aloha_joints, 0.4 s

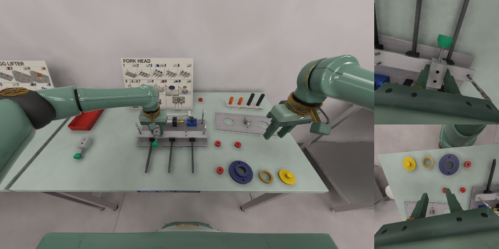R joints 91 67 -81 123 130 -116 86, 390 -299 210, 0 0 -100, -15 99 0, 43. L joints 90 28 -104 85 113 -88 84, 508 146 71, -1 1 -100, 0 100 1, 33. Torso joints 370. Base. Head 0 49. Camera 133 0 554, 66 0 -75, 0 -100 0
[1.569, 0.488, -1.814, 1.484, 1.965, -1.536, 1.460, 0.30, 1.589, 1.172, -1.417, 2.138, 2.272, -2.033, 1.498, 0.39, 0.370, 0.000, 0.000, 0.000, 0.003, 0.851]

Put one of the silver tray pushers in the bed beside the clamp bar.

[1.557, 0.485, -1.814, 1.477, 1.949, -1.523, 1.453, 0.00, 1.589, 1.171, -1.417, 2.136, 2.272, -2.033, 1.497, 0.39, 0.370, 0.000, 0.000, 0.000, 0.003, 0.851]
